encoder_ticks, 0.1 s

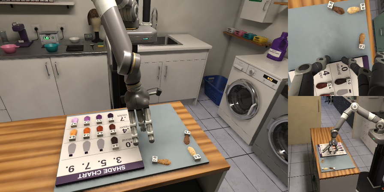R joints 34 60 33 95 -38 36 12, 655 -40 108, 10 21 -97, 97 -23 5, 33, tips 0 -29 176, 30 121 160, 0 27 178, -30 123 159. Torso joints 968. Base. Camera 1218 -208 617, -81 24 -53, 26 97 4
2434,2727,2420,3123,1616,2460,2187,33,0,-29,176,30,121,160,0,27,178,-30,123,159,968,0,0,2048

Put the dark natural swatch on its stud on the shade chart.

2397,2760,2454,3074,1576,2536,2051,34,0,-30,177,30,125,156,0,26,178,-30,125,156,968,0,0,2048
